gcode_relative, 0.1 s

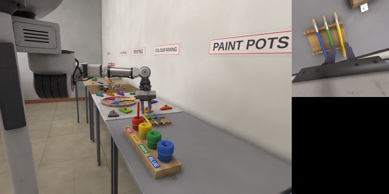R 700 27 837, -11 -24 -97, -90 43 0, 30. Base. Camera 97 -594 1130, 67 70 -23, 73 -68 5

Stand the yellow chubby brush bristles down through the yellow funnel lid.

G91 G1 X1.5 Y5.0 Z-1.1
